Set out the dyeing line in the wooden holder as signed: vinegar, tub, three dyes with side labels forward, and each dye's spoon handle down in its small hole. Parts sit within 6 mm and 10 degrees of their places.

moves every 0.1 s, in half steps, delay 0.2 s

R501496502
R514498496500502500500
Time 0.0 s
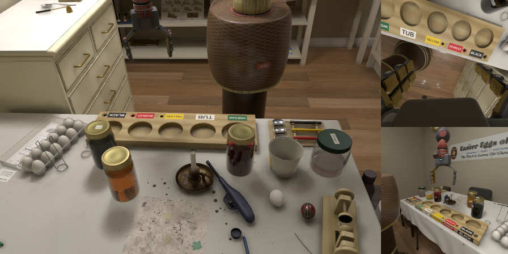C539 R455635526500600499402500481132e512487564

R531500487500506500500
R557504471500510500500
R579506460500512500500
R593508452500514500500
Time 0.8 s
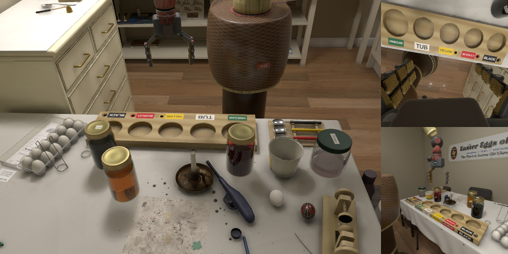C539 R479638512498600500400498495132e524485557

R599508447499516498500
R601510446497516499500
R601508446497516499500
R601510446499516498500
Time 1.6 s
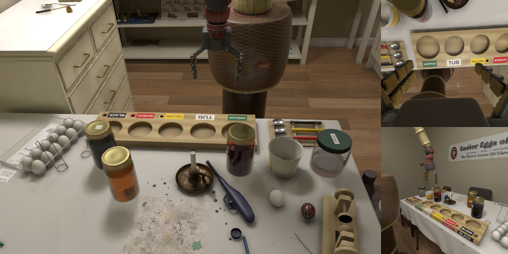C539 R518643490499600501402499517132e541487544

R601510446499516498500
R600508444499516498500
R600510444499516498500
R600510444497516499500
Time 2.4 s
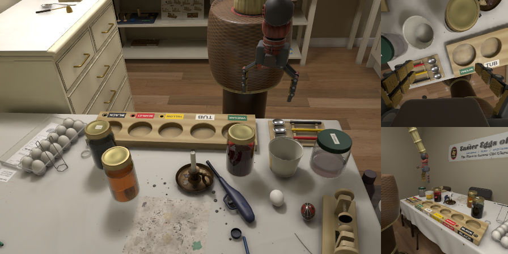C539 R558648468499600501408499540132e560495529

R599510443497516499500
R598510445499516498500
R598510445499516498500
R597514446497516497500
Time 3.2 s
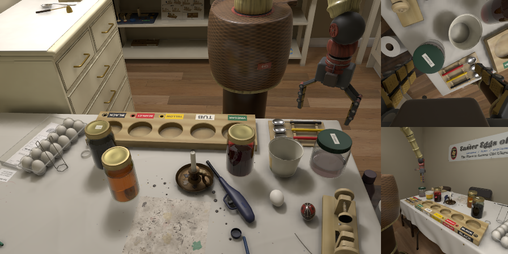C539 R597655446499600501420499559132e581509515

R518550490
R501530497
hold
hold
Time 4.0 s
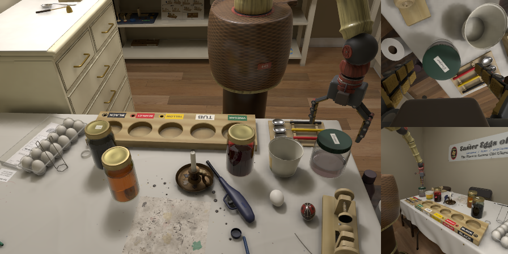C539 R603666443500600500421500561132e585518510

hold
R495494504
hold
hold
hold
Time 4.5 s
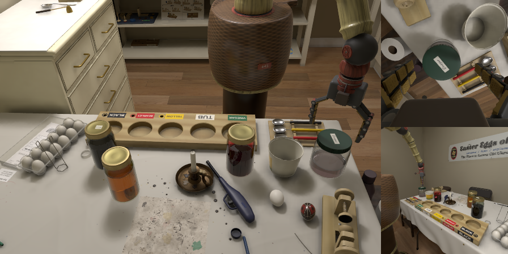C539 R602666443500600500421500561132e585518510

R507514501
R516534502
R515560505500502500500
R510572502
R502580504
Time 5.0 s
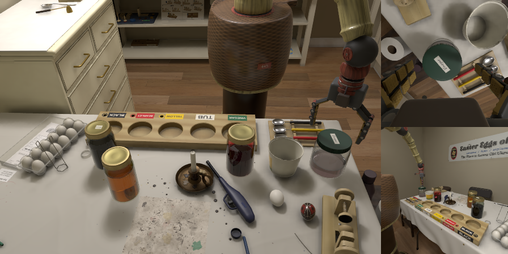C539 R605671443500600501421499562132e587523508

R499576503
R497560503
R497542503
R498518501
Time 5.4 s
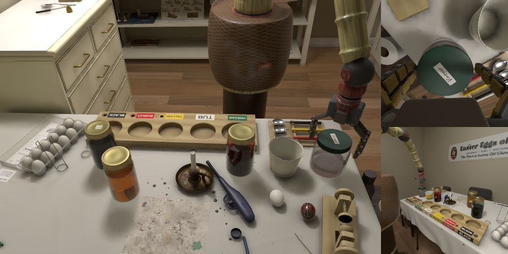C539 R605687443499600501422499562132e588535503

hold
hold
R498496501499500498467
hold
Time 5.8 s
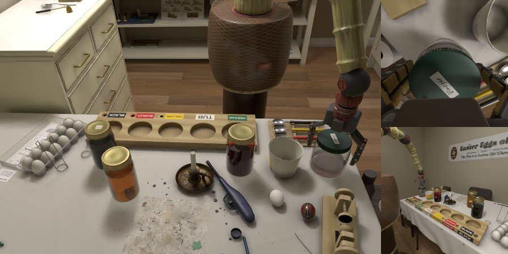C539 R605691443500600500422499562132e589537502

hold
hold
hold
hold
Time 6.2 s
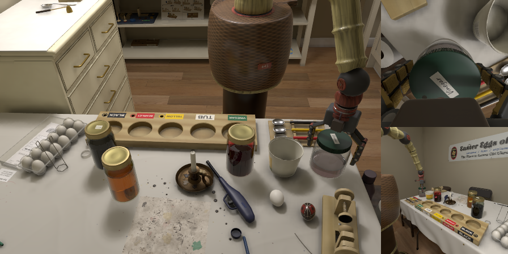C539 R605691443500600500422500562128e588537502

hold
hold
hold
hold
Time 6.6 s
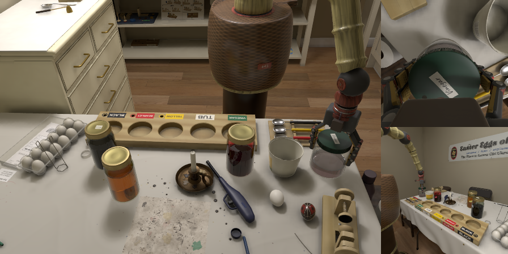C539 R605691443500600500422500562111e588537502

R499494503
R499482503
R498464501
R497444499
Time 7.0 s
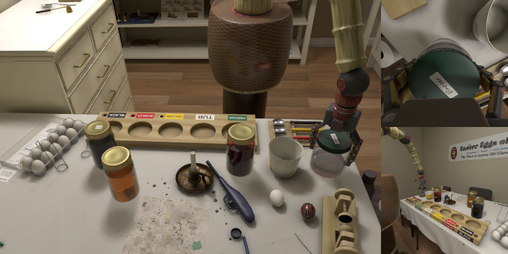C539 R605691443500600500422500562111e588536502

R497436499
R497442503
R498454501
R500472500
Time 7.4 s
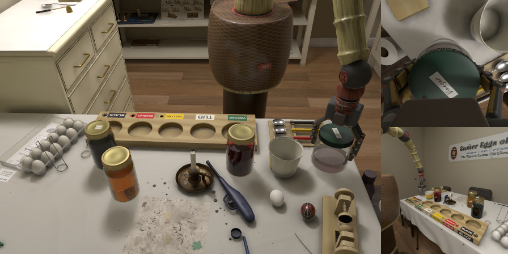C539 R605682443500600500422500562111e587529505

hold
hold
hold
hold
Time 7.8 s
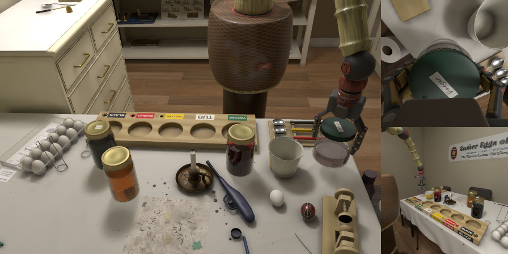C539 R605679443500600500422500562111e587527506

hold
R496470502
R496448502
R491418504
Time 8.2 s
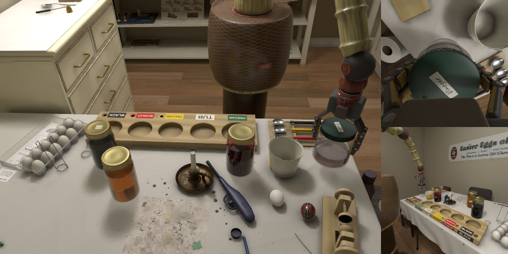C539 R605679443500600500422500562111e587526506

R481406512
R459408526
R437424542
R417452555
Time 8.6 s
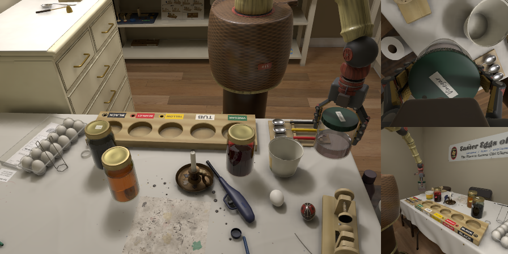C539 R603664444500600500422501562111e584513513

R409474558
R405490562
R404496560
R404496560
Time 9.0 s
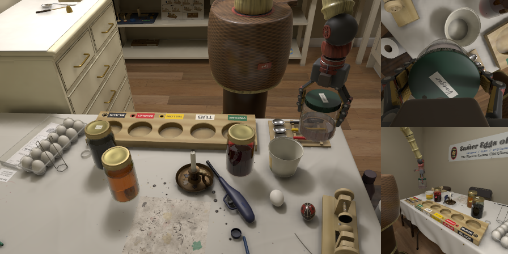C539 R587656455501600499422501562111e574504520

R405496562
R405494564
R407494563
R407496561
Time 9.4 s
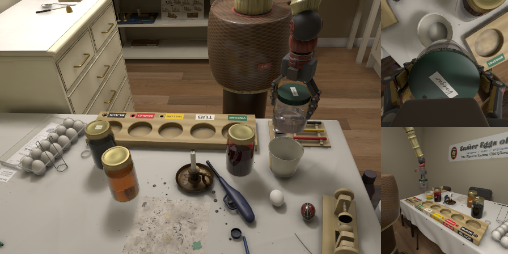C539 R568657467501600500422501562111e564499525

R407498561
R407502561
R410508560
R421528553501498502500
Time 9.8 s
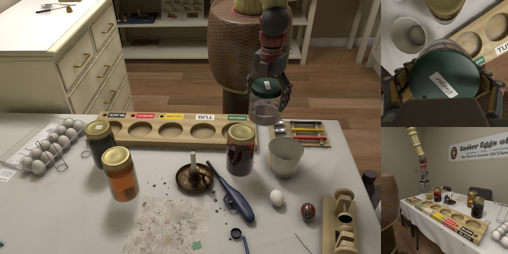C539 R550657479501600499422501562111e553497530

R436548543
R457568531
R475572517
R491560508
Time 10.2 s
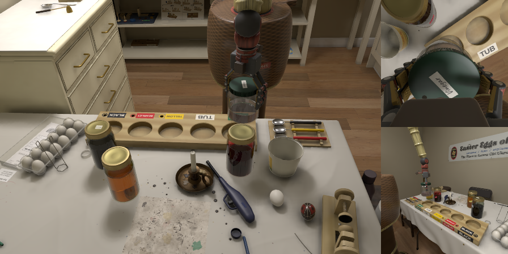C539 R535665489500600500421500562111e544502528

R500542504
R503516503
hold
R501492502
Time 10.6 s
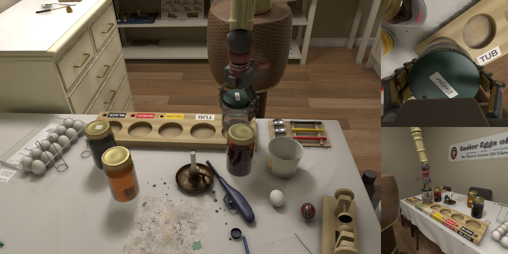C539 R532678490500600500421500562111e542510523

hold
hold
hold
hold
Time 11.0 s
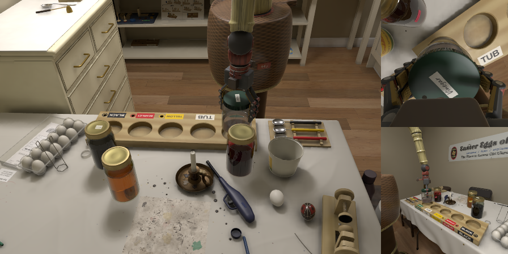C539 R532678490500600500421500562111e541510523

R505492502
hold
hold
hold
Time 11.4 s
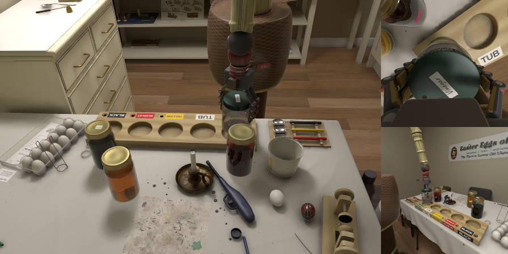C539 R533678490500600500421500562111e542510523

R503506501
R502518499
R503526501
R503522501
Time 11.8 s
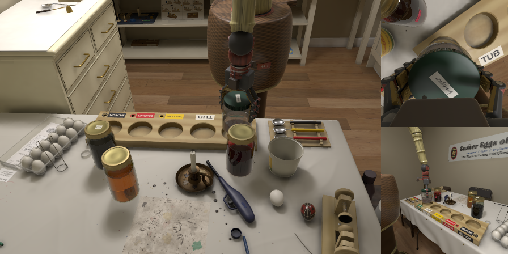C539 R533679490500600500421500562111e542512521

R503522503
R501520502
R502520504
R501516502
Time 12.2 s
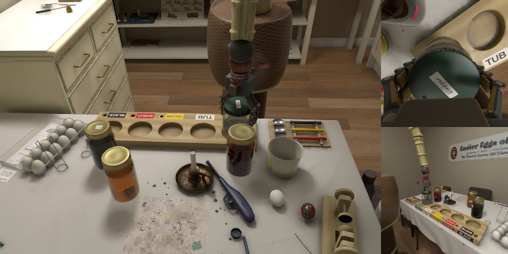C539 R533686489500600500421500562111e541517518

R501508502
R501498502
hold
hold
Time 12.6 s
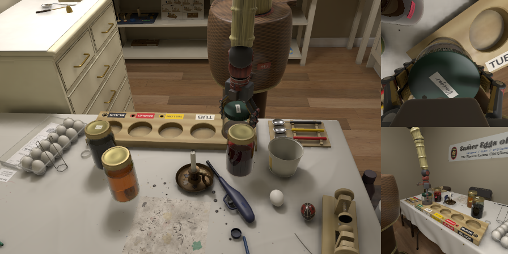C539 R533689490500600500421500561111e540520517

R501492502
hold
hold
hold
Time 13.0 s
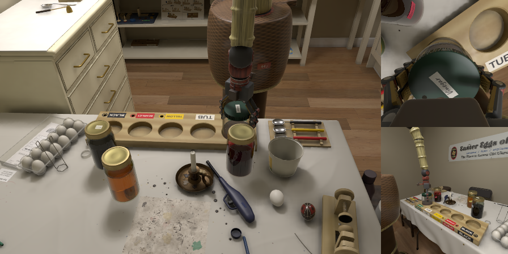C539 R533689490500600500421500562111e540520517

R501498502500500500521
hold
hold
hold
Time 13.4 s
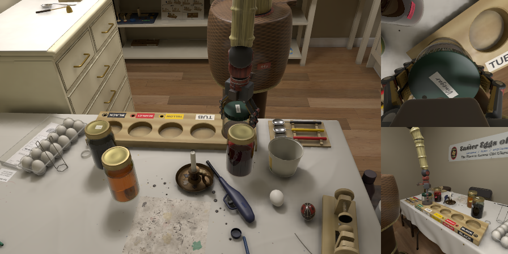C539 R533689490500600500421500562111e540520517

hold
hold
R502496504
hold
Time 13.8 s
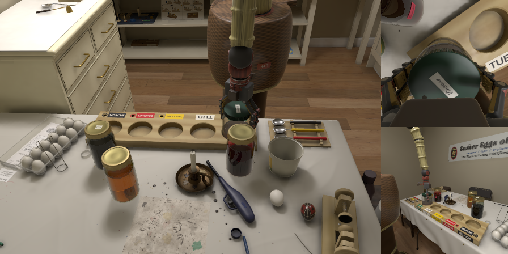C539 R533689489500600500421500562122e540520517

hold
hold
R501490502
R503470501
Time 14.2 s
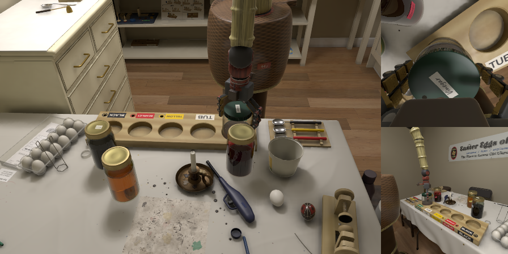C539 R533689490500600500421500562132e540520517

R503444501
R501416502
R504398498500502500500
R514392481500504500500
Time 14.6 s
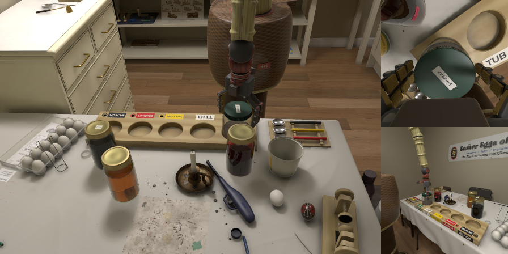C539 R533680490500600500421500562132e542512522

R532410463502508499500
R551446435502514499500
R565480418502518499500
R574496408500520500500
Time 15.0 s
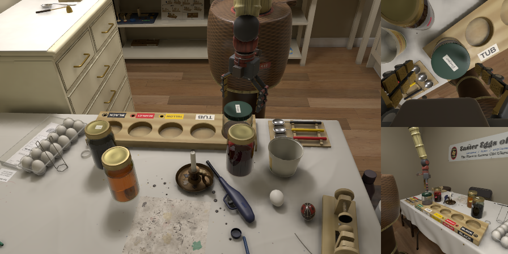C539 R538663483500600500425500566132e548500528

R575500410500520500500
R572500413499520498500
R570500414499522498500
R572504413497522499500
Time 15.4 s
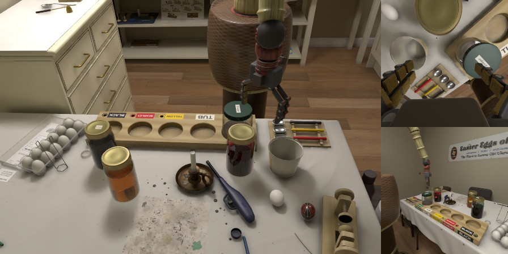C539 R553663464499600501435499576132e557506520

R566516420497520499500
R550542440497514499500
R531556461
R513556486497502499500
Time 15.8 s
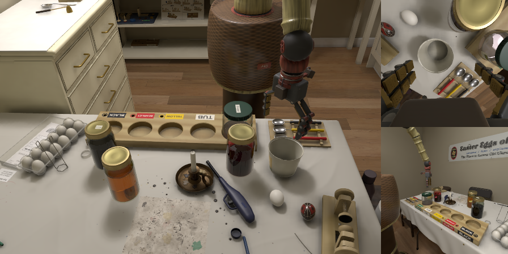C539 R566667448499600501446499584132e564514511

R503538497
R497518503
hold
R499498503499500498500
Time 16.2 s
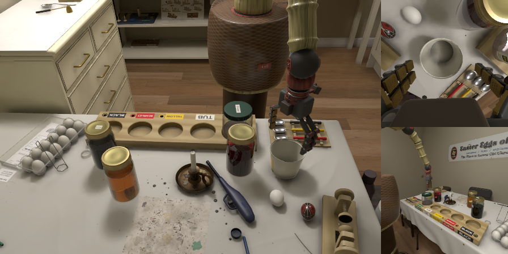C539 R568676446500600500446500584132e565522507

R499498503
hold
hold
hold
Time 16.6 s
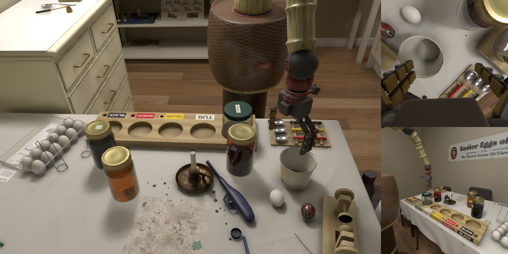C539 R568676446500600500446500584132e565522507

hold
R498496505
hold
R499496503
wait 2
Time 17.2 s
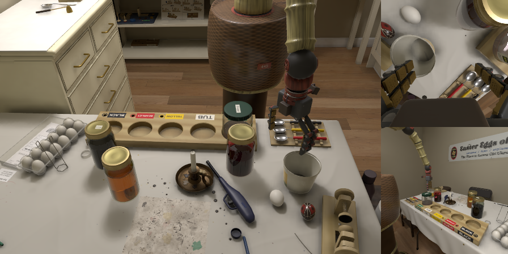C539 R567676446500600500446500584132e565521507

R508496483
R516496461
R527496436
R532500428
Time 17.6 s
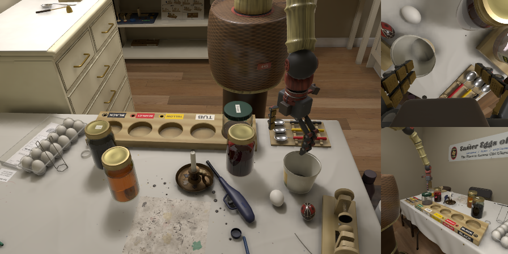C539 R568676444501600500446500584132e566523505

R531514430
R523534447498500501500
R512556473
R505564491
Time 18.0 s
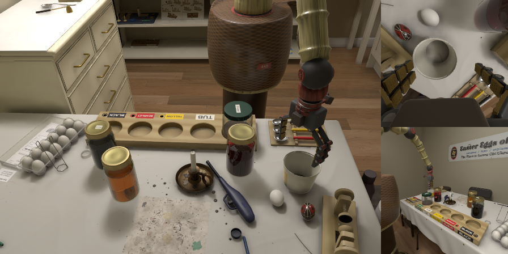C539 R575678430500600501446499584132e569533499

R499558503
R497542503
R497522503
hold
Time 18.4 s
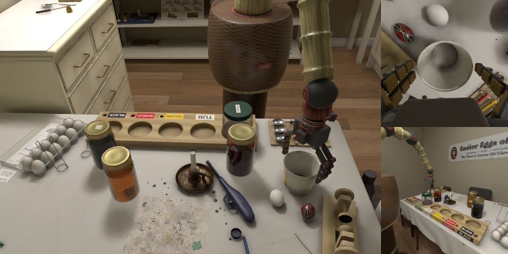C539 R576690427500600500446500584132e570542496

R499496503500500500500
R499496503500500500475
hold
hold
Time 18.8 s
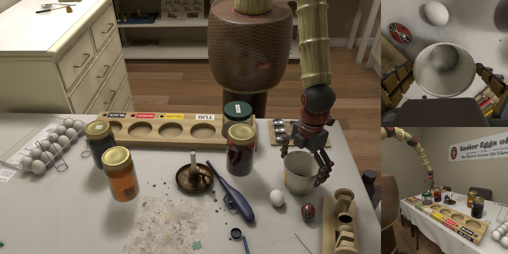C539 R576692427500600500446500584132e570543496

hold
hold
hold
hold
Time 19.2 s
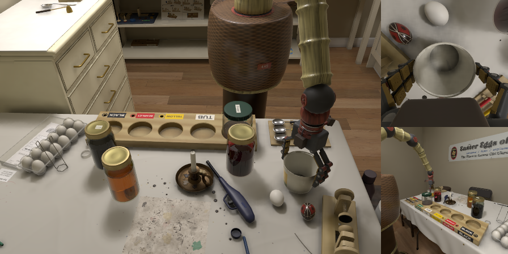C539 R576692427500600500446500584117e570543496

R499498503500500500494
hold
hold
hold
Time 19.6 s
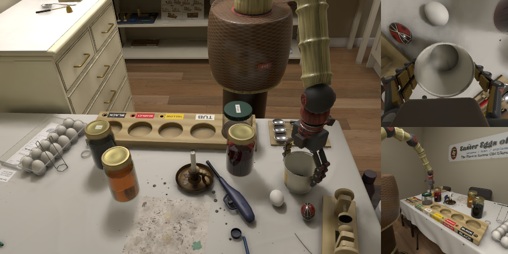C539 R576692427500600500446500584109e570543496

R499500503500500500508
R499498503
R499484503500500500490
R499468503500500500510
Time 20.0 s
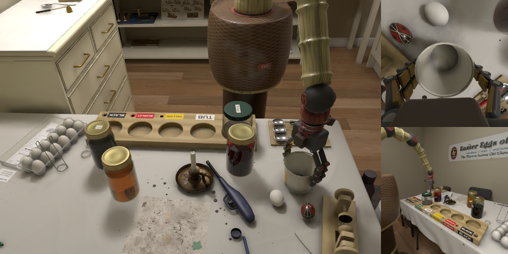C539 R576692427500600500446500584107e570543496

R500450500
R501444502
R499450503
R499462503
